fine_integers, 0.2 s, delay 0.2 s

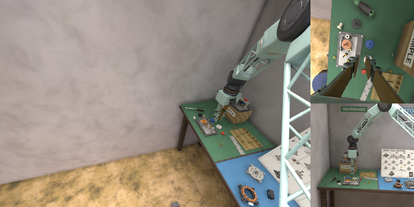R 865 189 919, -1 1 -100, 72 -70 -1, 24. Camera 52 255 1598, 66 41 -63, 53 -85 0
86530,18888,91925,-28845,-12210,45,2374

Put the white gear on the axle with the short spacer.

87415,15436,87683,-28927,-12240,60,2372
